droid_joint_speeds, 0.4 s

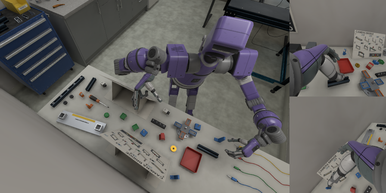R joints 37 83 42 142 79 -112 144, 363 -353 480, 78 31 -54, 16 -94 -31, 96, tips 15 -12 123, 24 105 124, 6 106 125, -10 40 66. L joints 54 37 -16 101 84 -78 16, 492 123 213, -30 -61 -73, -89 45 0, 51, tips 15 -14 124, 24 -80 125, 6 -80 125, -10 -40 66. Torso joints 461. Base. Camera 679 -368 1063, -52 0 -85, -1 100 1

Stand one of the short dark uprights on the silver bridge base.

[0.00, 0.00, 0.00, 0.00, 0.00, 0.00, 0.00, 0.00, 0.000, 0.000, 0.000, 0.000, 0.000, 0.000, 0.000, 0.000, 0.000, 0.000, 0.000, 0.000, -0.02, -0.01, -0.03, -0.07, 0.01, -0.01, -0.13, 0.46, 0.000, 0.000, 0.000, 0.000, 0.000, 0.000, 0.000, 0.000, 0.000, 0.000, 0.000, 0.000, 0.000, 0.000, 0.000, 0.000]
